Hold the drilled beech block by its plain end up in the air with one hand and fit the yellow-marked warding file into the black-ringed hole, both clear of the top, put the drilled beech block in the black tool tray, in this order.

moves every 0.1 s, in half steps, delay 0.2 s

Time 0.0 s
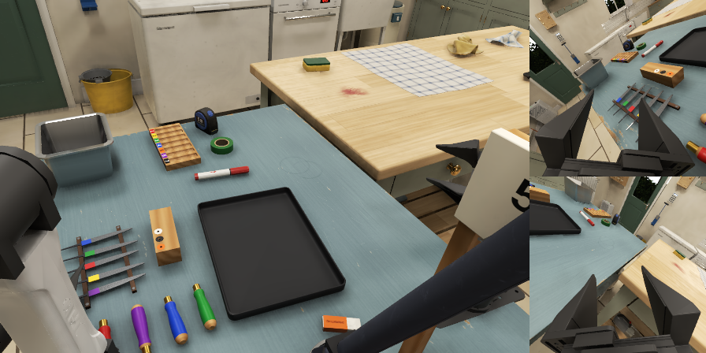C535 R583611416418523552528437572075 L419612350510516598575564482075

hold
R495490503504498500500 L502496503497504504500
R488474507512492498500 L506490506492508511500
R474458507520486496500 L511480512488514520500
R461440508528476493500 L520468519481522531500
R448430508536468491500 L527464524478528539500
R439428506541464491500 L532470526475530541500
R435442506542462493500 L532486526472530541500
R435460506544460492500 L530506525471530543500
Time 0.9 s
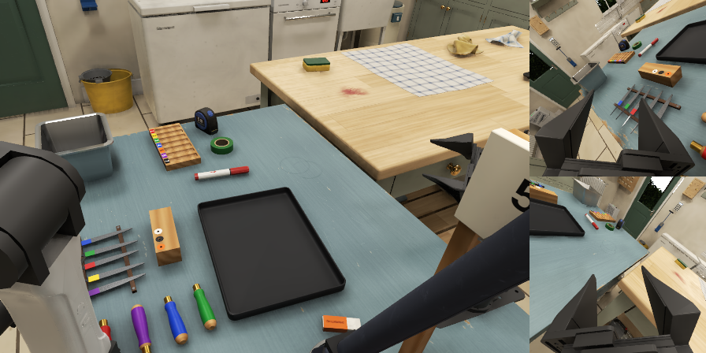C535 R580608417415523548522433571075 L421609352514520597568569476075

R434472509544460494500 L525520525472528548500
R434478509544460494500 L520528523471528550500
R431482508544460496500 L518532524473528554500
R427484504542460497500 L512530525475528557500
R425490500541460496500 L509528525477528558500
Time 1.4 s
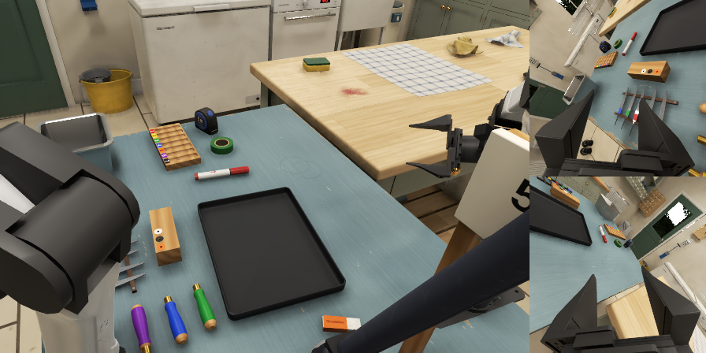C535 R568601418406520528498416555075 L428607357527537589542579454075

R426496498541458491500 L506526524480528559500
R427498499543458490500 L504524523481528561500
R426498502545458491500 L504522523484528562500
R426498502548458492500 L502520524485526563500
R425500500547458494500 L502518524486526562500
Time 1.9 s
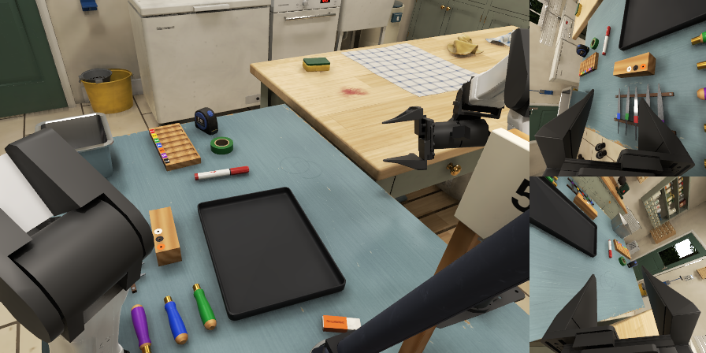C535 R554599416402521507483408535075 L434612361531555578511579440075

R424502499547460494500 L502514524488524561500
R423504497545460495500 L500510525491524562500
R423504492544458496500 L500508525491524562500
R424502487541458496500 L500504525494524563500
R425502484539458497500 L499502528495524565500
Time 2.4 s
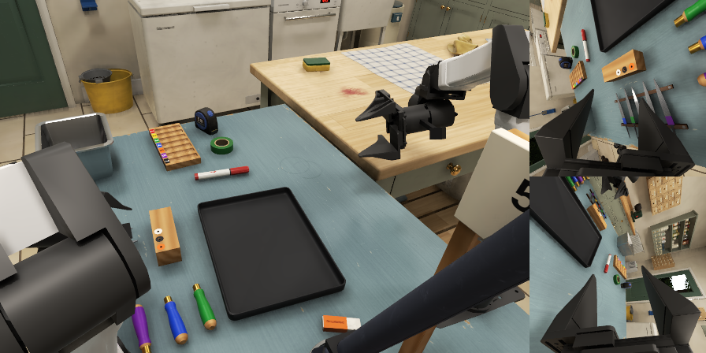C535 R541597415403523488476403507075 L439616364527569567478572435075

R426502482539458497500 L499500528496524564500
R425504480539458497500 L498496529498524563500
R425504480542458497500 L498494529499522564500
R426506477540456498500 L496490530501522564500
R425508473540456498500 L496486530504522564500
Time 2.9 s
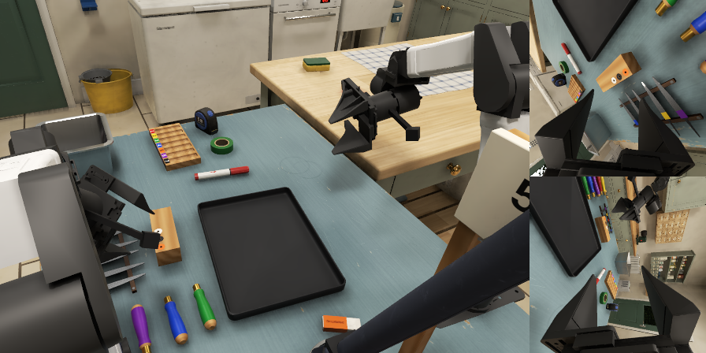C535 R528595411408526472478404483075 L444618367518578560450560437075

R426508470540456498500 L498488529503522563500
R427510467538456499500 L498492529502522561500
R431510465539458501500 L500494530502522561500
R434510468538458502500 L502490529502524561500
R443512472535464501500 L505488529504522562500
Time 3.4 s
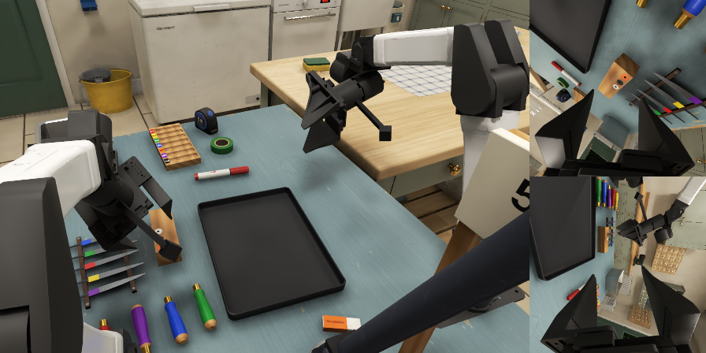C535 R513594406417534455489412454075 L448619369503583555423537448075

R456512479527470499500 L505486529506522561500
R472514486521478497500 L500498525505520554500
L494520517503516546500
R496514497 L487536514501510534500
R500514500 L486544512500504521500
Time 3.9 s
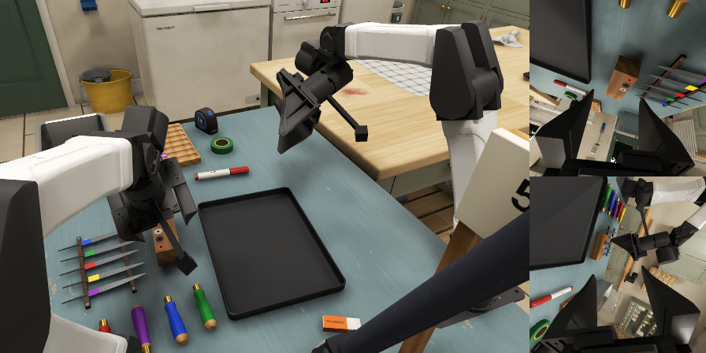C535 R502593401426540446502421439075 L453620371489583555409514461075

L489546504499502510500
hold
hold
hold
hold
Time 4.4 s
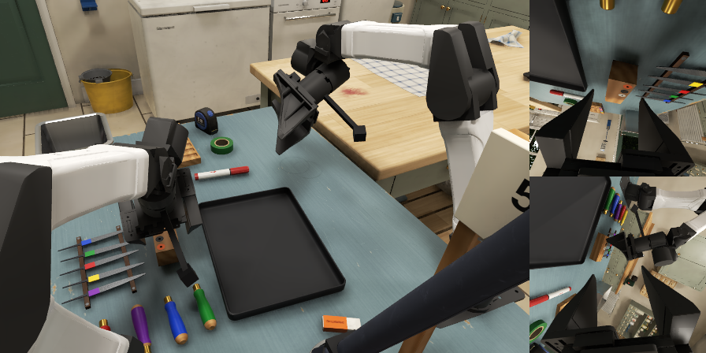C535 R502593400428542445504423436075 L452625372480581555406501466075

hold
hold
L496512500
R497506502502500499500 L488518502498500508500
R497500504500500500500 L481528506497498511497
L475542512496500514500
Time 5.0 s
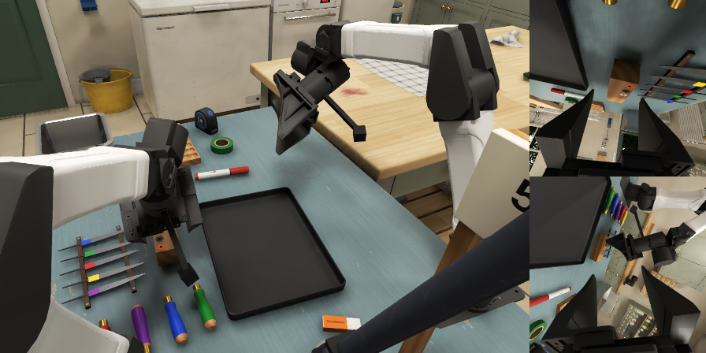C535 R502593400428542445504423436075 L452625373481580557406502466075

R499500503 L470556516496500514495
L476564518498502508500
L484564520500504504494
L490554519
L497542520
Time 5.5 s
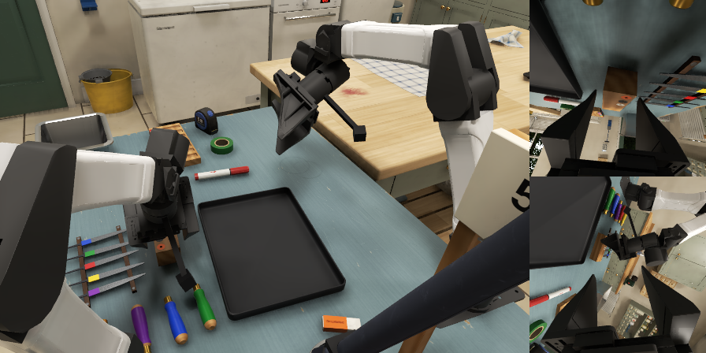C535 R502593401428542445504423436075 L450631375478581555406497466067

L498526517504504500500
hold
hold
hold
hold
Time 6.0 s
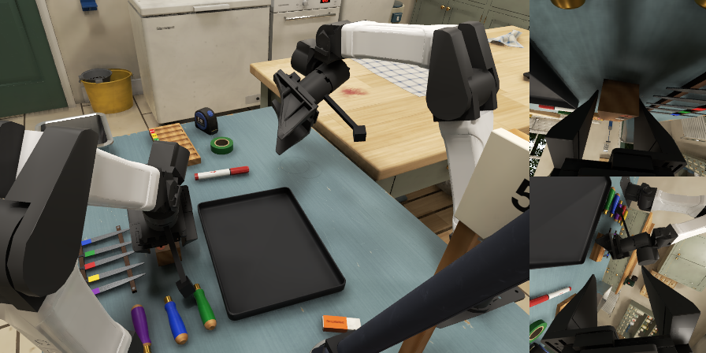C535 R502593401428542445504423436075 L449638377478580556406496467061

L498512497497502499460
L498512497497502499460
L498512497497502499460
L498512497497502499490
L498512497497500499490
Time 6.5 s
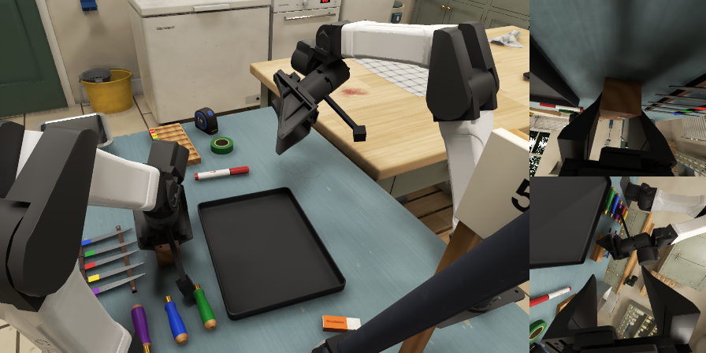C535 R502593401428542445504423436075 L449637378478579557405497468044

L498512497497500499490
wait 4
R494502497495500496500 L498480505504500500500
R490504490489500492500 L502448515510500501500
R486506483483500486500 L511418517513500499500
R480506477477500483500 L526392513517504498500
R475506471471500480500 L543384508525508495500
R472504465467500477500 L564396496531514494500
R472504465464500476500 L582416487536518491500
R473502464464502476500 L594430484539520488500
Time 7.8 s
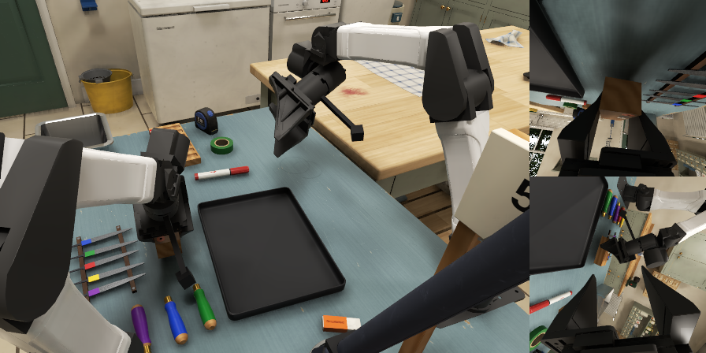C535 R500594399430542443501420440075 L452629378480577560405499470044

R473504464463502475500 L601442485544522485500
R473504464463502475500 L607446487548522483500
R472502465463502475500 L613438494553522480500
R472502465464502476500 L618430499558522477500
R476502470468502479500 L604428506554518477500
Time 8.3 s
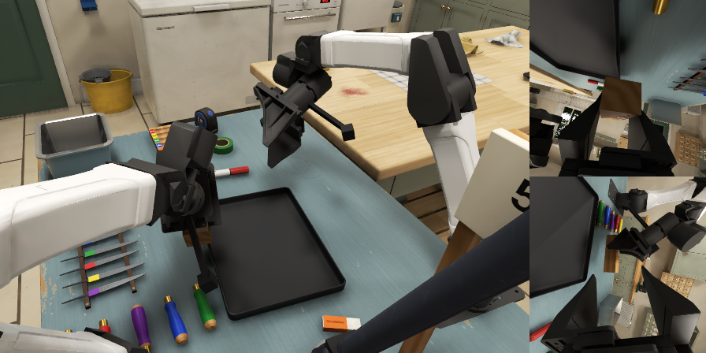C535 R497595394434542437491413452075 L467618375494567574401508485044

R481500474472502483500 L583434509547510478500
L550446516535502481500
L526456518
hold
hold
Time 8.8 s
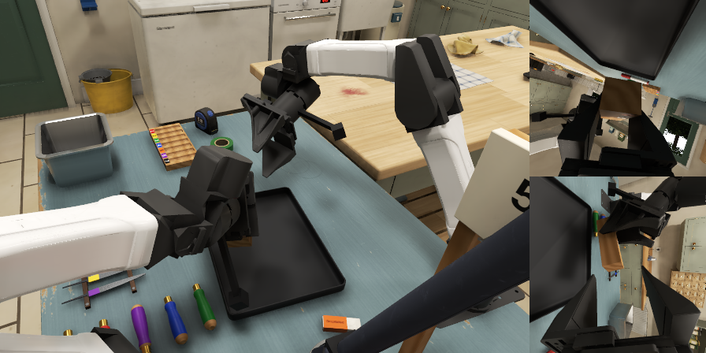C535 R494597390439540432480409465075 L487611371515548586402518507044

hold
hold
hold
R491504487499498498500 L503478510510498494500
R489514481508498498500 L504478511509498495500
R480524468514496497500
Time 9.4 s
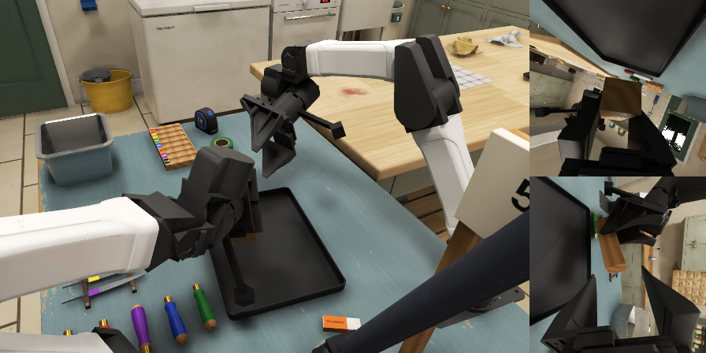C535 R494597390439539432479408466075 L488610372515545588402520506044

R470536455521496497500
R464536447524498498500
R456528449527498503500
R452522455
R451520465
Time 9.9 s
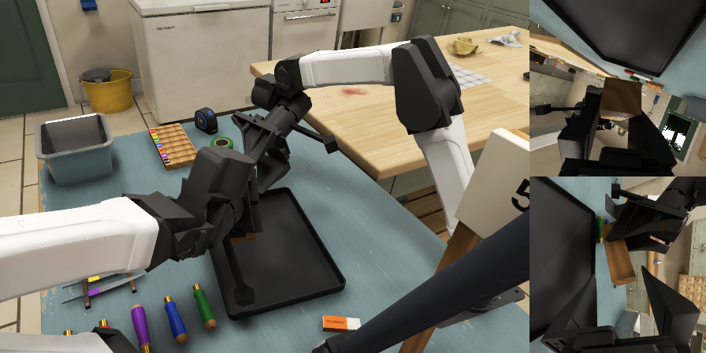C535 R491603383443544431477410462075 L488610372515545588402520506044

R456518474
R464514481
hold
hold
hold
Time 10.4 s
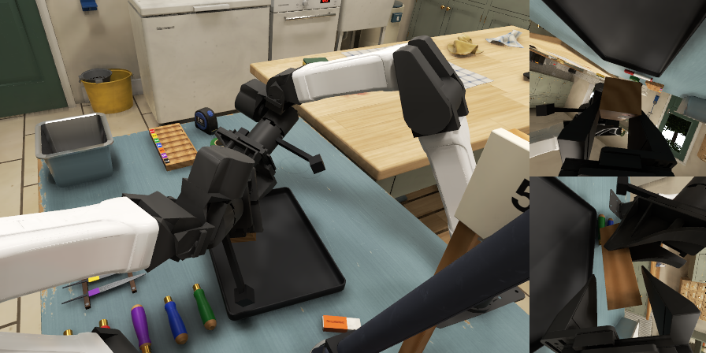C535 R485608376443547433478412457075 L488610372515545588402520506044

hold
R498492497
R500492496505502502460
R500492496505502502460
R500492496504502500460
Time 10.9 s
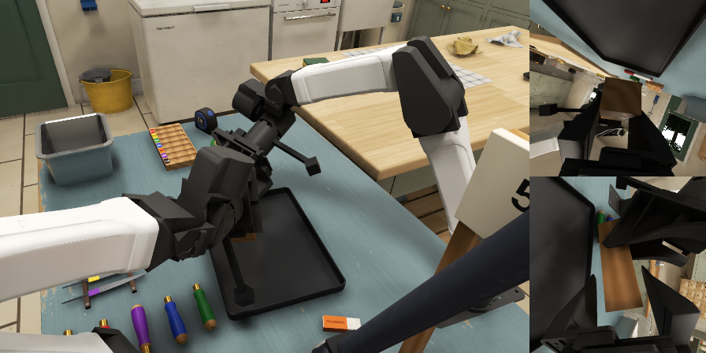C535 R483608376441547434479413456075 L488610372515545588402520506044

R500494500507502501460 L504476511
R503498501506504499490
R503498501506504499490
R503498501506504499490
hold
hold
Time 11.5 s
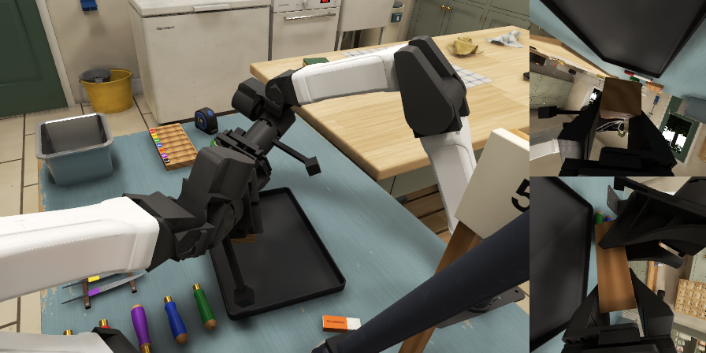C535 R482607376441547434480412456038 L488610371515546588402519507044

hold
R499492498500500500500 L501486506505498497522
R498488497497500502500 L500494500502500499500
R497482495493498504500 L499486489502498499500
L494472476
L486460453501494497500
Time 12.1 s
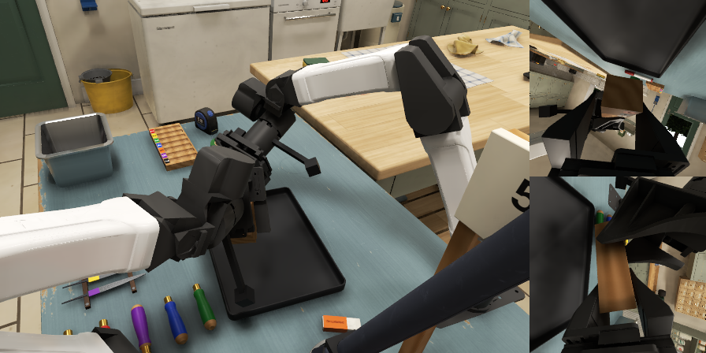C535 R482608376441547435479413456038 L488610372515545588402520507066

R498482492 L474450437500490496500
L447452438495480496500
L420464446488468495500
L399486458477458496500
L389504465469454494500
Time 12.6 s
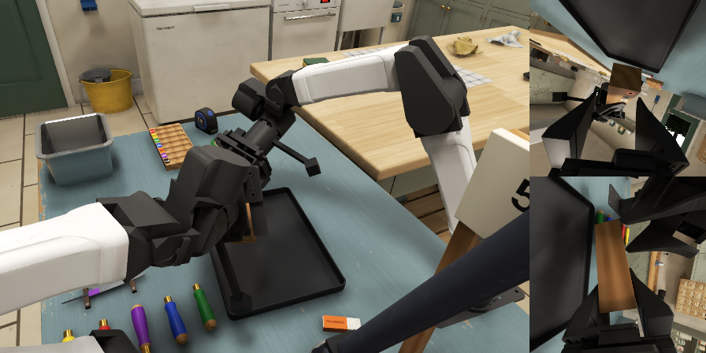C535 R482608376441547435479413456038 L486603364516543589403523507066

L385514474466448492500
L389516477465448490500
L401518477464450488500
L408518478465452487500
L413518479467452486500
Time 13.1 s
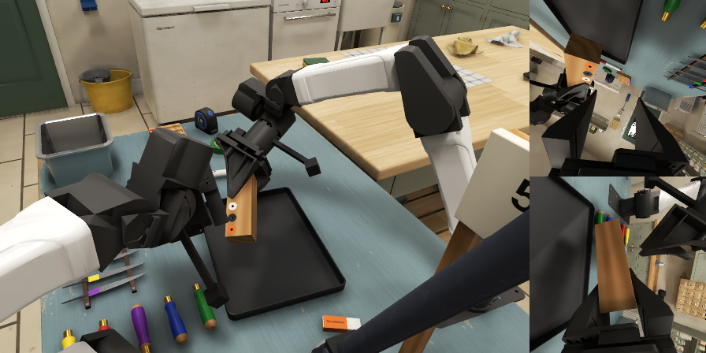C535 R482608376441547435479413456038 L467603361492555583406525475066

L417516478471452484500
L422514479472452483500
L428510481475450484500
L430508481479450487500
L431508483483448489494
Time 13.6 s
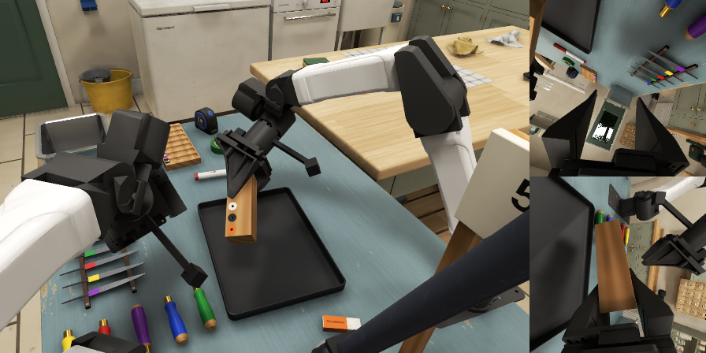C535 R482608376441547435479413456038 L449606359471568567421523443066

L434510484484444491500
L436510487485442490495
L440508490486442492500
L442508493487440493494
L444510494488438495500
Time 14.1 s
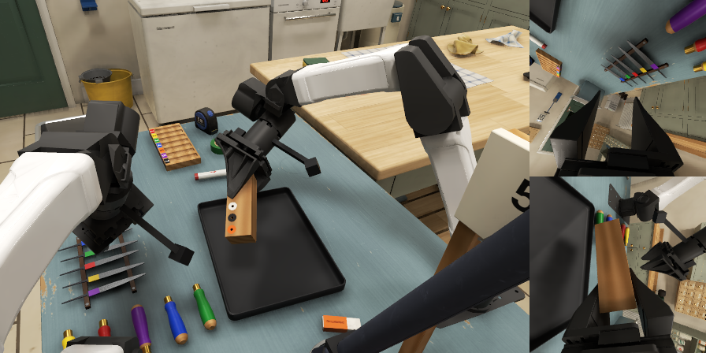C535 R482608376441547435479413456038 L437609357458577548443518420055

L450512496489438497495
L454514496490436499500
L456514495490436499495
L459514495491434500500
L460514494492434502495
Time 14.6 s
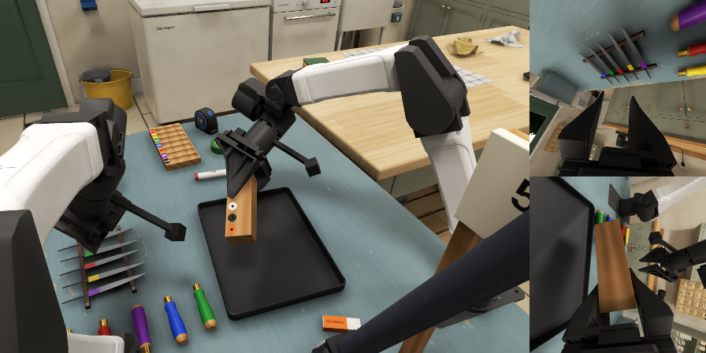C535 R482608376441547435479413456038 L430613357450582528469513406044

L465516494492434502500
L468518495493434504495
L470520496491432505500
L473522497491432505500
L480524497492434502500
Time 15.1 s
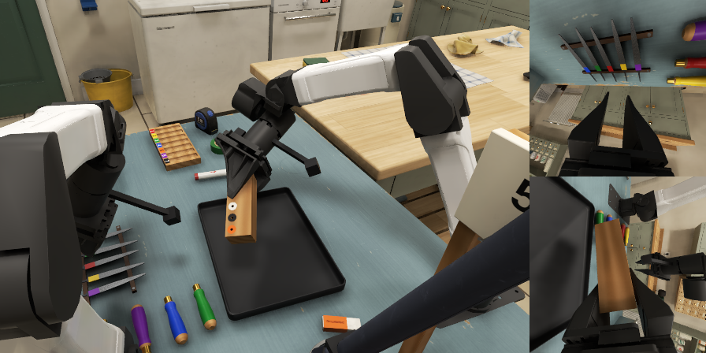C535 R482608376441547435479413456038 L425618356446584502504505400029

L487530498494436501500
L493542495496444500500
L495556496497456502500
L498556497499468503500
L499552498501478502500
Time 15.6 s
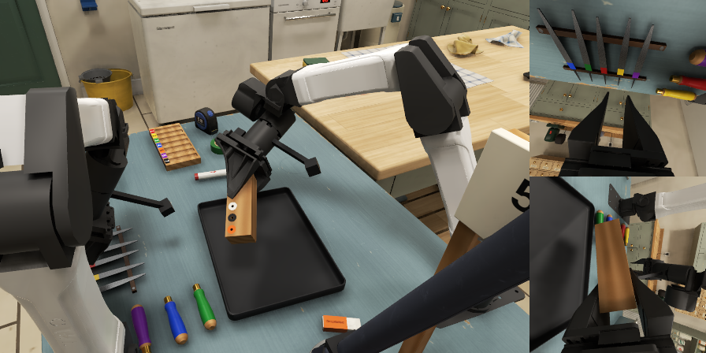C535 R482608376441547435479413456038 L423624356449584480535499406029

hold
L499528498
hold
L500514500
hold
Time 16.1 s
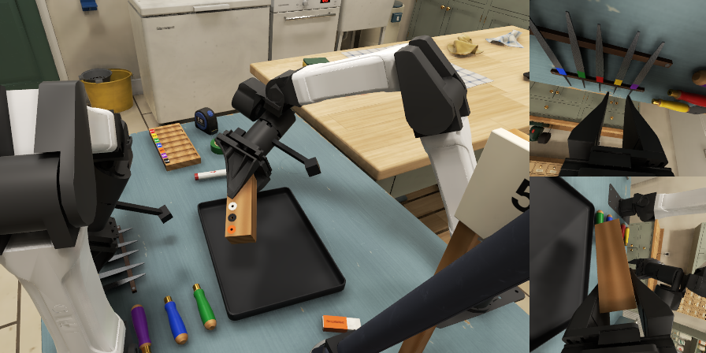C535 R482608376441547435479413456038 L423630356450583475544499410029

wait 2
L499518494497500499500
L497524490495504498500
L495534491495506498500
L495542491495508498500
L493546492
